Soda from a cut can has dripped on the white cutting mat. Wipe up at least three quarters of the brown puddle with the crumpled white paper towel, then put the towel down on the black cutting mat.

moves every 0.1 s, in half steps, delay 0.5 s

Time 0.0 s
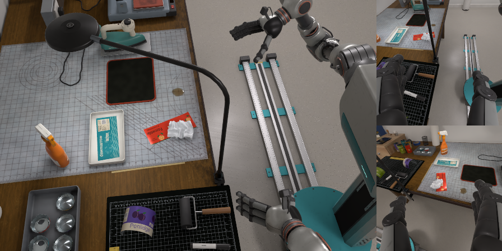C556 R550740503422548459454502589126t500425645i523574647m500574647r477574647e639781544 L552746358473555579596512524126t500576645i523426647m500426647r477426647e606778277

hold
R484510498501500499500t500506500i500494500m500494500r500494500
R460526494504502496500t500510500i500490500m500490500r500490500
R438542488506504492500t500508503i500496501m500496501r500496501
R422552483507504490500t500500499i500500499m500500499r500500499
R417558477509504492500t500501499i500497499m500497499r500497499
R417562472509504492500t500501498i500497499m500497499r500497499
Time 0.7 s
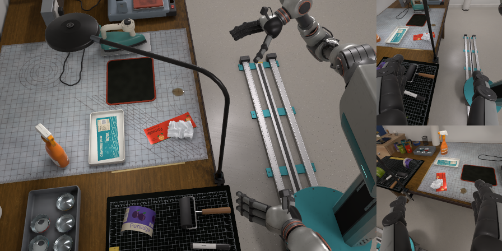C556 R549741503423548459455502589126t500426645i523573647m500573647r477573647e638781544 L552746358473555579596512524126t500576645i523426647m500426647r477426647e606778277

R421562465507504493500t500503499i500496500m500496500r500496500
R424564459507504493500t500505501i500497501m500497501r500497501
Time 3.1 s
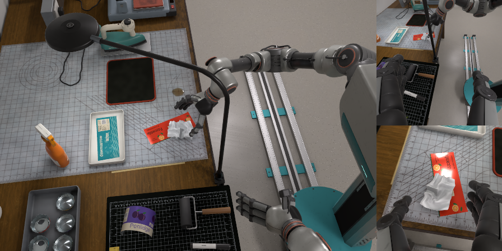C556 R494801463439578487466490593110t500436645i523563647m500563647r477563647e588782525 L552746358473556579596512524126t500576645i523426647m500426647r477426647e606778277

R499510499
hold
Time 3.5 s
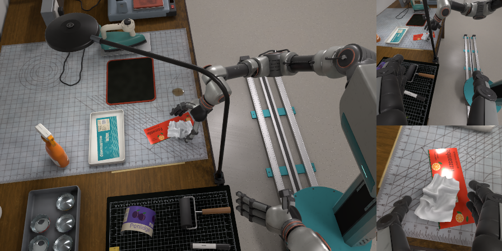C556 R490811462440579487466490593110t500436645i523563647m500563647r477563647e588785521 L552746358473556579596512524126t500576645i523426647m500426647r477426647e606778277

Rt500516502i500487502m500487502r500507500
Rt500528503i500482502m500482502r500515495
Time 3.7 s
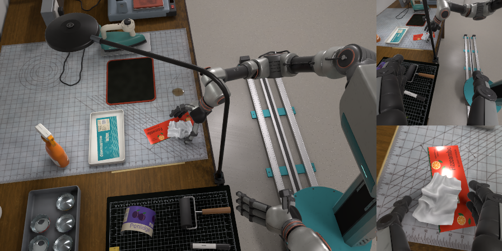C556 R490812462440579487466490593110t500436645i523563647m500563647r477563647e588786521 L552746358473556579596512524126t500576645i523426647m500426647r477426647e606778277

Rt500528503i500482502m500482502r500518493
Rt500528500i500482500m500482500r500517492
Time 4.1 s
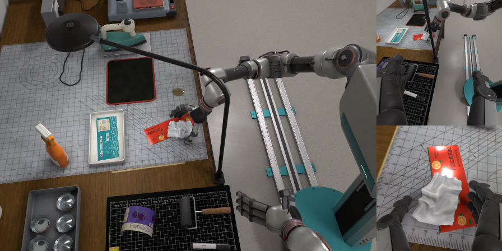C556 R490812462440579487466490593105t500438645i523561647m500561647r477566647e588786521 L552746358473556579596512524126t500576645i523426647m500426647r477426647e606778277

Rt500527492i500485499m500483497r500509495
Rt500525492i500487499m500483496r500507496
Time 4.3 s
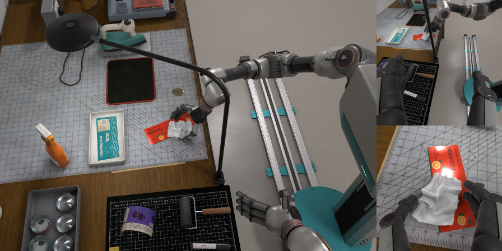C556 R490812462440579487466490593075t500456648i523548649m500548649r477575644e588786521 L552746358473556579596512524126t500576645i523426647m500426647r477426647e606778277

Ri500487498m500483495r500506496
Ri500488499m500484495r500505497
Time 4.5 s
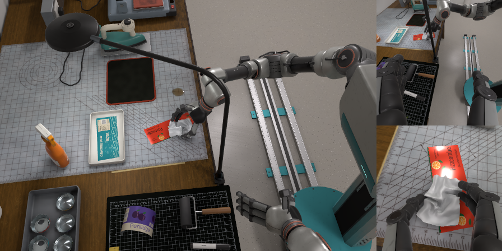C556 R490812462440579487466490593052t500469648i523538649m500538649r477585639e588786521 L552746358473556579596512524126t500576645i523426647m500426647r477426647e606778277

Ri500488498m500484494r500505497
Ri500488498m500484493
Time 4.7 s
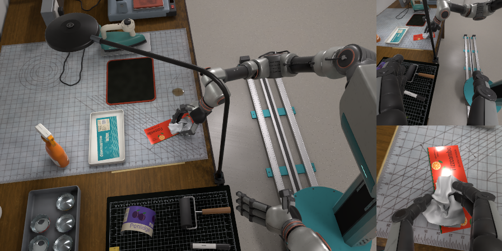C556 R490812462440579487466490593027t500484645i523529648m500528647r477592636e588786521 L552746358473556579596512524126t500576645i523426647m500426647r477426647e606778277

Ri500489497r500504497
Ri500492498m500484493r500504497
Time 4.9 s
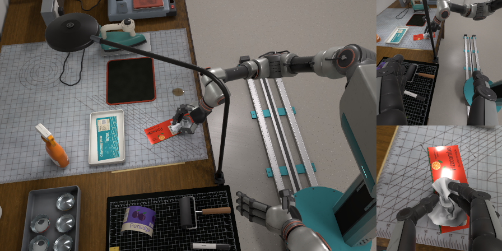C556 R490812462440579487466490593006t500496641i523522647m500519645r477595634e588786521 L552746358473556579596512524126t500576645i523426647m500426647r477426647e606778277

hold
hold
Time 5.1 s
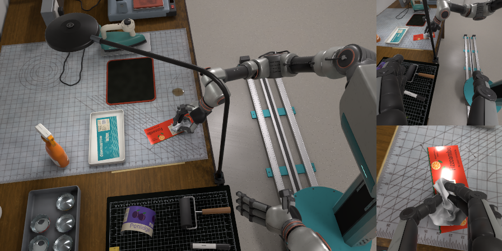C556 R490812462440579487466490593003t500497641i523515647m500517644r477598632e588786521 L552746358473556579596512524126t500576645i523426647m500426647r477426647e606778277

R500498500
hold
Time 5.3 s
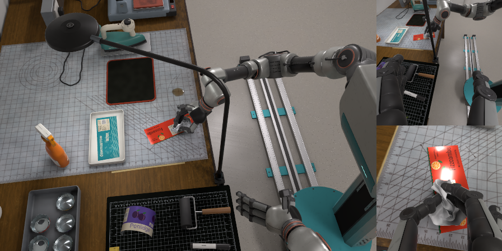C556 R490812462440579487466490593003t500496641i523509645m500516644r477600631e588786521 L552746358473556579596512524126t500576645i523426647m500426647r477426647e606778277

R500498500
R500494500
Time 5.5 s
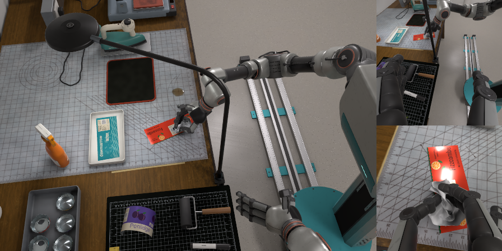C556 R490812462440579487466490593003t500496641i523506645m500516644r477604628e588786521 L552746358473556579596512524126t500576645i523426647m500426647r477426647e606778277

R500472506500506500500
R496450515500514500500
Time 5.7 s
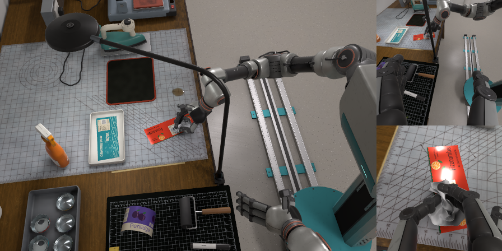C556 R490812462440579487466490593003t500496641i523506645m500516644r477604628e588786521 L552746358473556579596512524126t500576645i523426647m500426647r477426647e606778277

R491442542499520501500
R486448569499524501500
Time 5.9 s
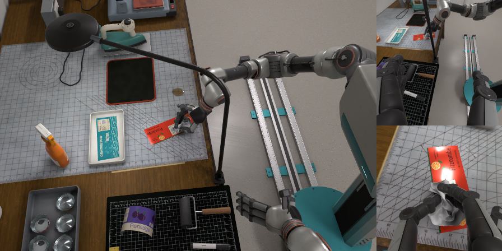C556 R490812462440579487466490593003t500496641i523506645m500516644r477604628e588786521 L552746358473556579596512524126t500576645i523426647m500426647r477426647e606778277

R483470589500526500500e508482523
R480494597500526500500e517488523
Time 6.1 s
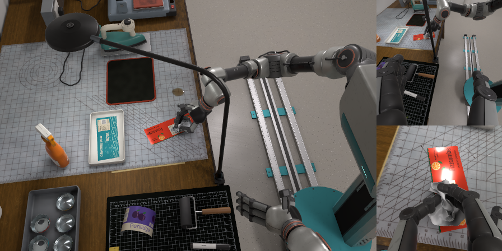C556 R490809463439579488467490594003t500496641i523506645m500516644r477604628e587785521 L552746358473556579596512524126t500576645i523426647m500426647r477426647e606778277

R480510600499526501500e519490526
R480514600499526501500e519492523
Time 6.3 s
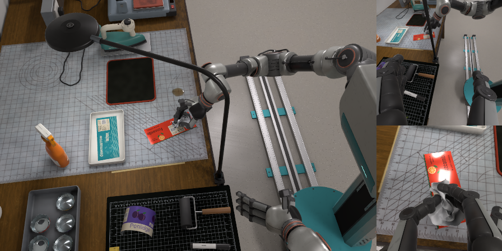C556 R489803467438578492474490596003t500496641i523506645m500516644r477604628e586782523 L552746357473555579596512524126t500576645i523426647m500426647r477426647e606778277

R484522593500518500500
R485526582501510501500
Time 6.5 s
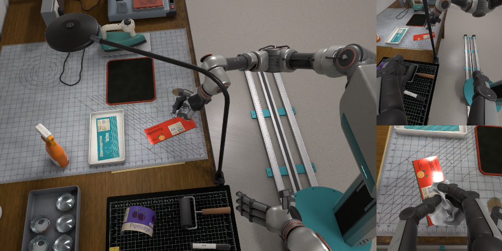C556 R487799476438578497484490598003t500496641i523506645m500516644r477604628e587780525 L552746358473555579596512524126t500576645i523426647m500426647r477426647e606778277

R488526565501506501500
R491524545
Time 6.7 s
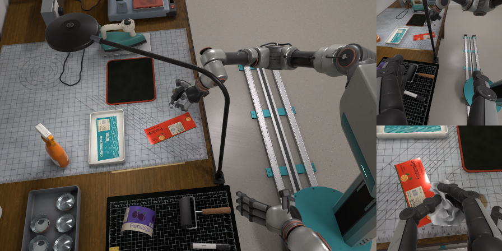C556 R485800487437578503493491599002t500496641i523506645m500516644r477604628e589779528 L552746358473555579596512524126t500576645i523426647m500426647r477426647e606778277

R495514524
R500506508
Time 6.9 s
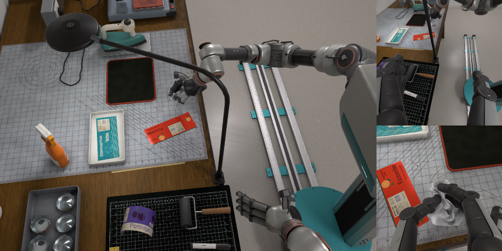C556 R483802498438578507501492600002t500496641i523506645m500516644r477604628e591778531 L552746358473555579596512524126t500576645i523426647m500426647r477426647e606778277

hold
hold
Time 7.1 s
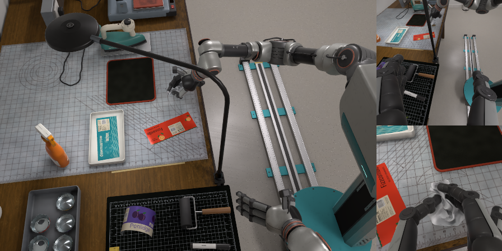C556 R481805505438578509503491600002t500496641i523506645m500516644r477604628e593777532 L552746358473555579596512524126t500576645i523426647m500426647r477426647e606778277

R508516503
R514532509
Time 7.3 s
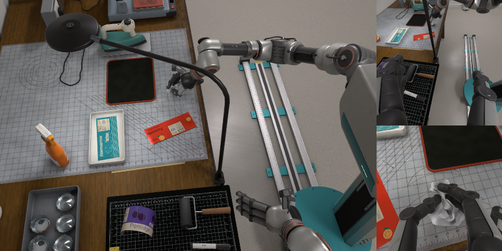C556 R481807508438578509503491600002t500496641i523506645m500516644r477604628e593777533 L552746358473556579596512524126t500576645i523426647m500426647r477426647e606778277

R510534516
R501528521
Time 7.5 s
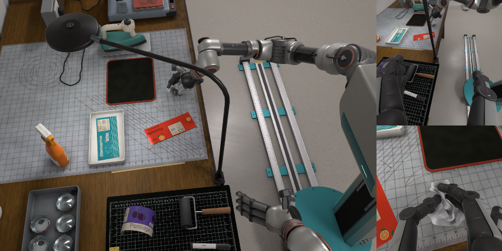C556 R481807509438578509503491600002t500496641i523506645m500516644r477604628e594777533 L552746358473555579596512524126t500576645i523426647m500426647r477426647e606778277

R493520521e503508497
R487514515
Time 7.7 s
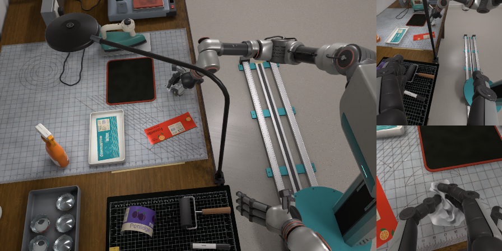C556 R481808509438578509503491600002t500496641i523506645m500516644r477604628e594777534 L552746357473555579596512524126t500576645i523426647m500426647r477426647e606778277

R482508507
R479502498t500507496
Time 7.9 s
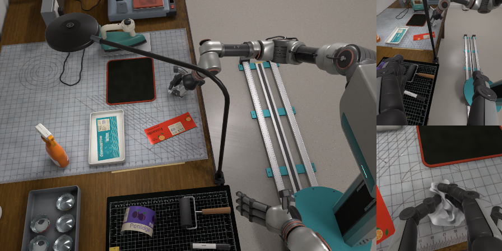C556 R483812510438578509503491600002t500496641i523506645m500516644r477604628e596778534 L552746358473555579596512524126t500576645i523426647m500426647r477426647e606778277

R482502487t500510494
R486502480
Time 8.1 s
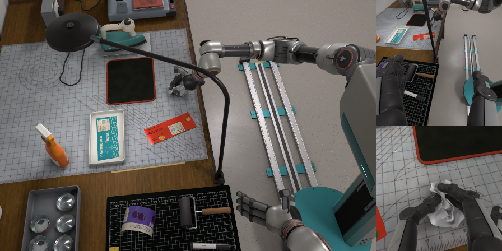C556 R482814513438578509503491600002t500496641i523506645m500516644r477604628e597778534 L552746358473555579596512524126t500576645i523426647m500426647r477426647e606778277

R496502476t500510495
R507502479
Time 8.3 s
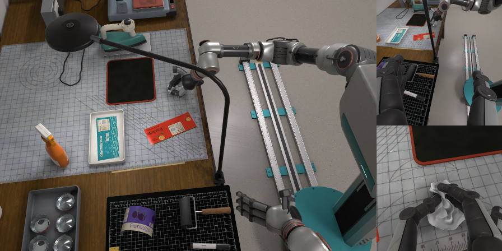C556 R480815514438578509503491600002t500496641i523506645m500516644r477604628e596779533 L552746357473555579596512524126t500576645i523426647m500426647r477426647e606778277

R517502483
R523502492
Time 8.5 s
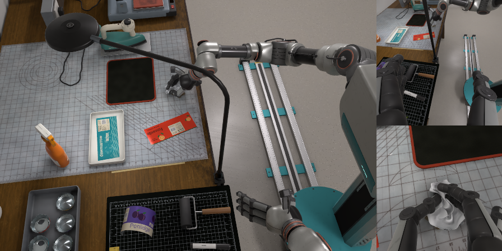C556 R478815513438578509503491600002t500497641i523506645m500516644r477604628e594779532 L552746358473556579596512524126t500576645i523426647m500426647r477426647e606778277

R523502503
R520502512
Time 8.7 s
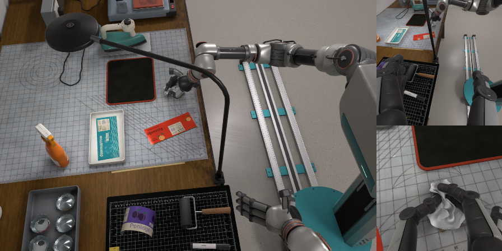C556 R477815510438578509503491600002t500497641i523506645m500516644r477604628e593780531 L552746358473556579596512524126t500576645i523426647m500426647r477426647e606778277

R512502521
R504502530
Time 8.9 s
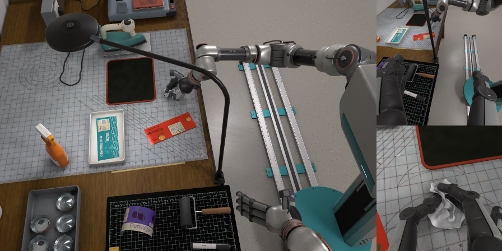C556 R479815508438578509503491600002t500497641i523506645m500516644r477604628e594780531 L552746357473555579596512524126t500576645i523426647m500426647r477426647e606778277

R492502530
R481502524
